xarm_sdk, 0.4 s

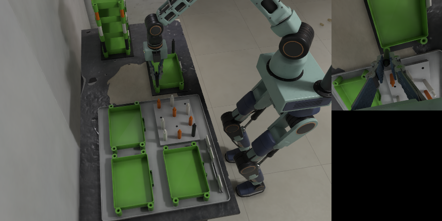R 549 -165 125, 0 -1 -100, -100 -1 0, 15. Base. Camera 653 800 1128, -9 -60 -80, -99 16 -1
arm.set_servo_cartesian([549.2, -164.8, 125.4, 179.8, -0.6, -89.6])
arm.set_gripper_position(95)
base.move(0.0, 0.0, 0.0)

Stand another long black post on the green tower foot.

arm.set_servo_cartesian([550.2, -164.7, 115.3, 179.8, -0.6, -89.6])
arm.set_gripper_position(0)
